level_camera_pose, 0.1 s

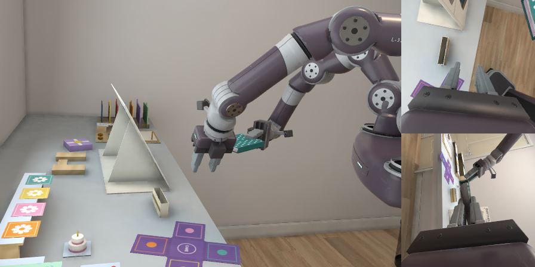R 190 303 1143, -51 2 -86, 0 -100 -2, 15. L 37 313 887, -16 87 47, 95 1 31, 38. Base. Camera 1278, 2 25 97, 100 -9 0
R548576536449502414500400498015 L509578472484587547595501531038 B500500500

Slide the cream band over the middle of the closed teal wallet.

R547576536449502414500400498010 L503581470
